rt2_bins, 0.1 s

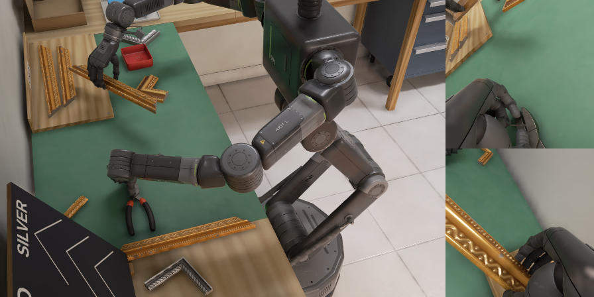R 552 -290 122, 0 0 -100, 82 57 0, 39, tips 15 18 124, 20 73 125, 3 72 125, -12 68 122, -28 68 109. L 561 98 13, 0 0 -100, 1 100 0, 8, tips 17 -31 107, 18 -64 108, 7 -43 74, -10 -40 66, -21 -39 60. Base. Camera 612 1133 1109, -22 -69 -69, -95 31 0

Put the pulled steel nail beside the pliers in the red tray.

0 128 128 128 128 128 128 190 128 128 128 128 128 128 128 128 128 128 128 128 128 128 128 128 128 128 128 128 128 243 128 126 128 128 131 128 128 128 128 128 128 128 128 128 128 128 128 128
